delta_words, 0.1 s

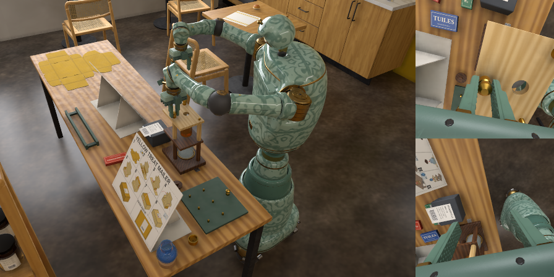R -101 944 1653, 0 100 0, 84 0 54, 79. L -114 988 1325, 0 100 -1, 83 0 55, 20. Base. Camera 1292, 3 65 76, 100 -4 0

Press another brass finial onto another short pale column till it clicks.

R right 0 L right 1 down 12 tipaway 0 close 8 B500500500
